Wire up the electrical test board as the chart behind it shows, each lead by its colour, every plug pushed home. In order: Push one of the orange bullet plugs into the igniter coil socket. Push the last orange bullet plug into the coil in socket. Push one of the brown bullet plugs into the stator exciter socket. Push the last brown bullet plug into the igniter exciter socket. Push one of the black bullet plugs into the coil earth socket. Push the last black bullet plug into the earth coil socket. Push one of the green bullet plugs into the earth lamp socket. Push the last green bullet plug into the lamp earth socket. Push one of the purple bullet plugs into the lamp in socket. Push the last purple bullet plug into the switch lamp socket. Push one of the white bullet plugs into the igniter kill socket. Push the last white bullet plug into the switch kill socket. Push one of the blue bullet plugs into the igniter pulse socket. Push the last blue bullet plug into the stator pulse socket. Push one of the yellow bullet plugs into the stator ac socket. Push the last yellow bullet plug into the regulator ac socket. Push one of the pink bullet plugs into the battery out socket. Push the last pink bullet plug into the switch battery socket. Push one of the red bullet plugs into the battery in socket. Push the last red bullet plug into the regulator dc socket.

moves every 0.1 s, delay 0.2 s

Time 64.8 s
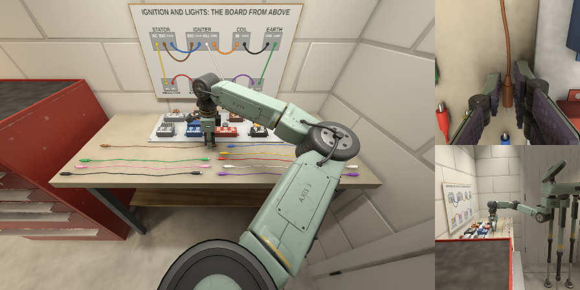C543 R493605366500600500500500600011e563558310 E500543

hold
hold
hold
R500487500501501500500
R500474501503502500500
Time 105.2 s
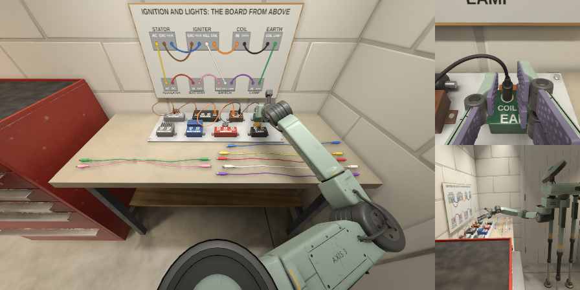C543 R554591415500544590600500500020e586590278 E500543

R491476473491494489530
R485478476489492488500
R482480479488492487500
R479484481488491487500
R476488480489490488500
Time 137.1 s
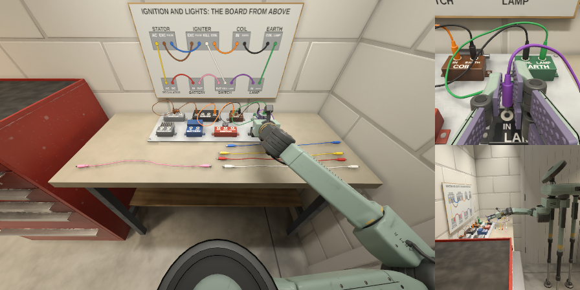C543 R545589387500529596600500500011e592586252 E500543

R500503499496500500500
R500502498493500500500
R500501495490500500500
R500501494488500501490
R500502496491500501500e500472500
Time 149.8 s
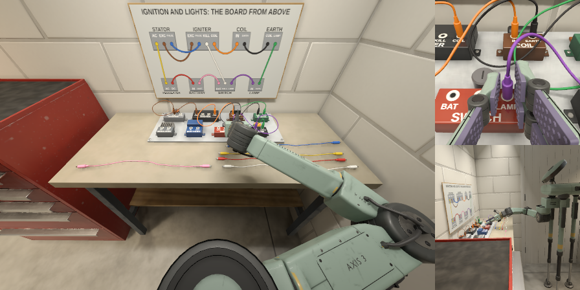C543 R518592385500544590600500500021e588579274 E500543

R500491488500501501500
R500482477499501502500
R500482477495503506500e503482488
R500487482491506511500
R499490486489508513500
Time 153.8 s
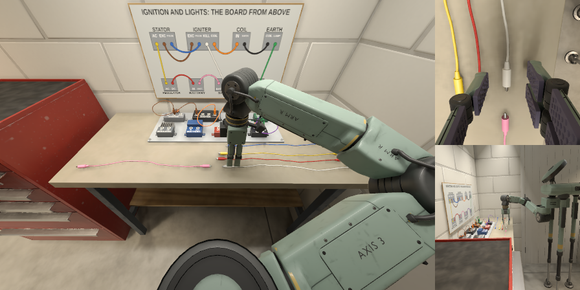C543 R515597337500600499500499400032e582553279 E500543

R500513500
R500507500
hold
hold
R500499500500500500474
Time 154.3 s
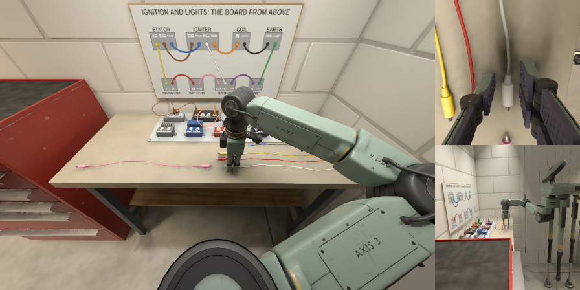C543 R515605337500600500499500400026e583555279 E500543

hold
R500500500
hold
hold
hold
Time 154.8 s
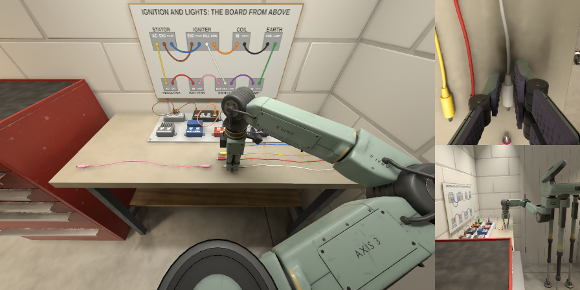C543 R515605337500600500499500400011e583555279 E500543

hold
hold
hold
hold
R500487500500499500500
R500474500502497500500
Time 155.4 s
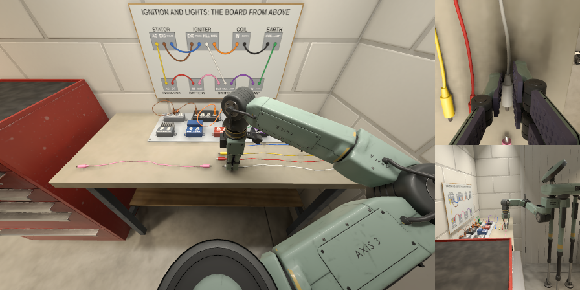C543 R515605337500600500499500400010e583555279 E500543

R499467502506493500500e499492496
R497468504509488499500e501496496
R494470508511486498500
R490473511512485498500
R486478515512486498500
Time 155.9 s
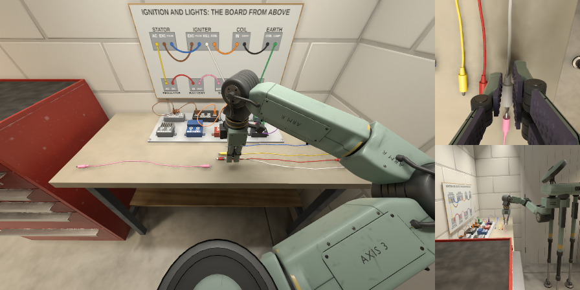C543 R514591338500599510512510401010e582551277 E500543

R483482518512486497500
R481488521512486496500
R480493522512486495500
R479497524512486495500
R479498525512486495500
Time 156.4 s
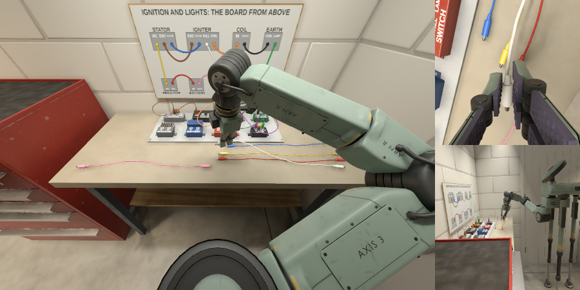C543 R504581349501594534541531414010e579548284 E500543

R482498525512487494500
R484497526513487493500
R485497528513487493500
R487497529512488492500
R490497530512488491500
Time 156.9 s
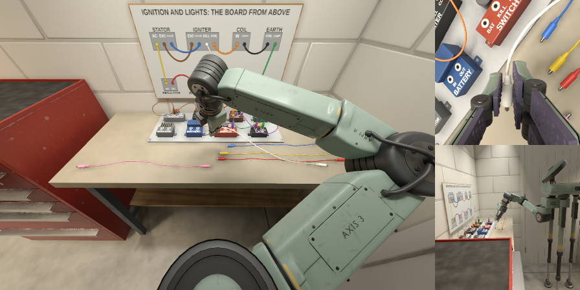C543 R495579363500584554565541436010e574547291 E500543

R492496530512488491500
R495496530513489491500
R496495530513490491500
R497495532512490490500
R499495532512490489500
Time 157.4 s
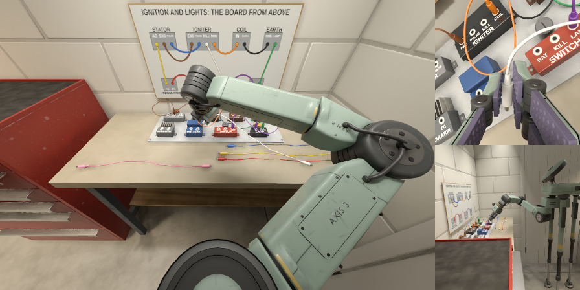C543 R490577379500570572583540461010e571546296 E500543

R500495531512491488500
R501495531513491488500
R501495531512492488500
R501495531512492488500
R500496531512493487500
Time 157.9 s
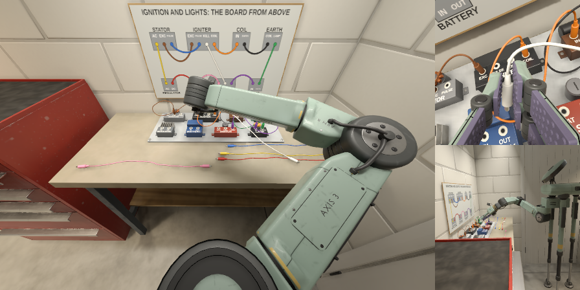C543 R490574395500554584594528482010e568547300 E500543

R501499532513494487500
R501505531513494486500
R501512528511495487506
R501522524507497492500e495515512
R501529517504499497500e497518511
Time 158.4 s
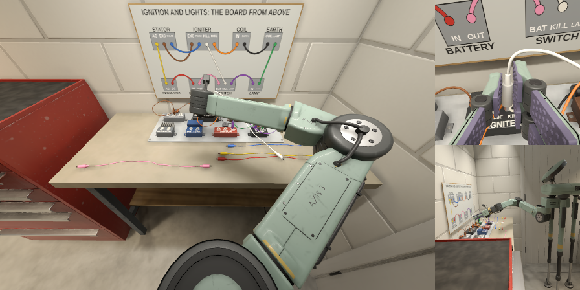C543 R489574411500534594600505498010e565551306 E500543

R501527510
R502522505
R502513502
hold
hold
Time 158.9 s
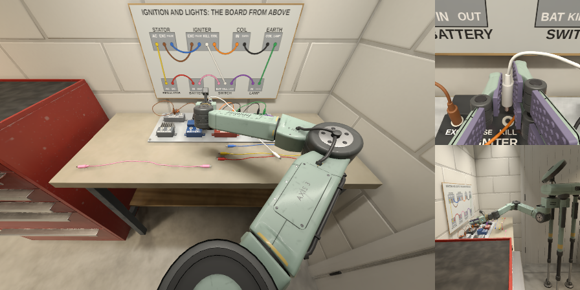C543 R490587418500529596600500500011e564559309 E500543

hold
R500506499
R500510499
R500510500
R500507500499500499500
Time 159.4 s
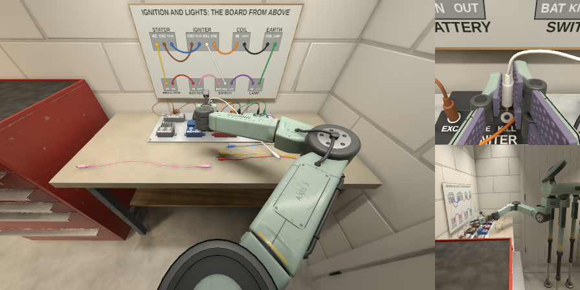C543 R490589418500529596600500500011e564560310 E500543

R500503499496500499500
R500502497493500500500
R500501495490500501500e496481497
R499501494488500500490e495479497
R499502496491500500500e496487499
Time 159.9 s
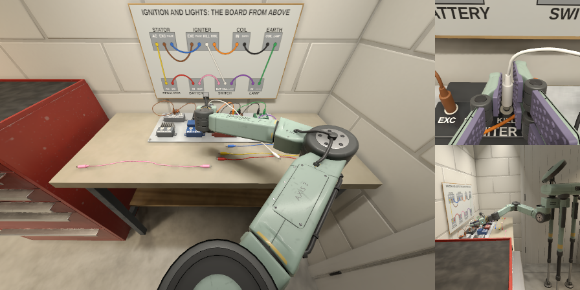C543 R490590417500537593600500500011e563557309 E500543

R499503498
R499506499
R499510499
R499513499
R499515500
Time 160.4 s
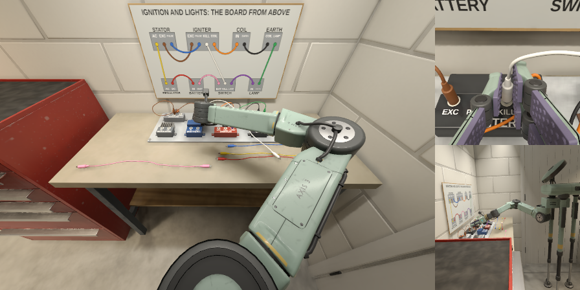C543 R490591416501543590600500499010e563554309 E500543

R499513500
hold
hold
R500506500
R500501500497500501510
